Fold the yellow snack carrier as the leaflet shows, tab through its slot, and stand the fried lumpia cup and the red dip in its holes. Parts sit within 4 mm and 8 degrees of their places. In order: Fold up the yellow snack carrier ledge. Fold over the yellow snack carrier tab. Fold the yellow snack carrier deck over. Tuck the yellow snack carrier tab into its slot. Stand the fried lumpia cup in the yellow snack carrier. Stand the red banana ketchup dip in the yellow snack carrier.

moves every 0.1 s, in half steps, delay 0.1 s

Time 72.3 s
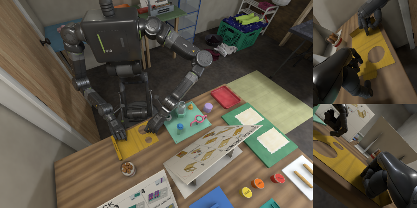C554 R444701331530581450552442437000t521544580i517550625m506543575r490540567l478538560e359670423 L487699346493600494577509563032t515486608i516421609m506456574r490460566l479461560e558626417

L498508502
Ri501495498 L498504500
Ri501494498
hold
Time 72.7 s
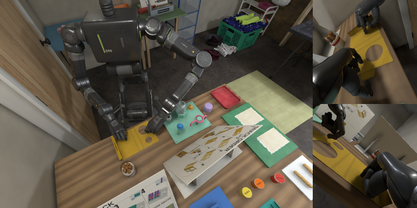C554 R444701331530581450552442437000t521544580i517550625m506543575r490540567l478538560e359670423 L487701347493600494578509562032t515486608i516421609m506456574r490460566l479461560e558627417

hold
Ri501494498
hold
Ri501494498 L498498500
L498496502
hold
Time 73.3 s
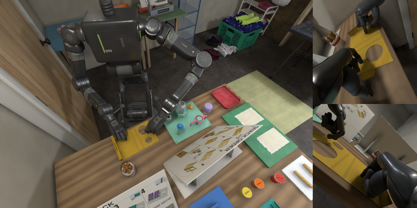C554 R444701331530581450552442437000t521544580i517548625m506543575r490540567l478538560e359670423 L487701347493600494577509563032t515486608i516421609m506456574r490460566l479461560e558627417

L498498500
Ri501494498
hold
R496512500 L496506500
R494520496 L494518500500502500500
R494522496i501494498 L492520498
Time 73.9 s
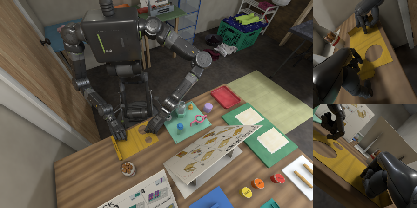C554 R444701331530581450552442437000t521544580i517548625m506543575r490540567l478538560e359670423 L487701347493600494577509563032t515486608i516421609m506456574r490460566l479461560e558627417

L494512496500500500500
L490508494
L483508489
L484504491t501500501
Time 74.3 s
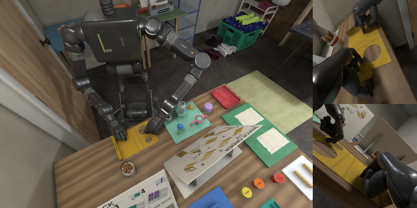C554 R444701331531581450551441437000t521544580i517548624m506543575r490540567l478538560e359670423 L485703346493600494578510562032t515486608i516421609m506456574r490460566l479461560e557629416

L490502494
L492496496
L492492496
L492486494t502499500
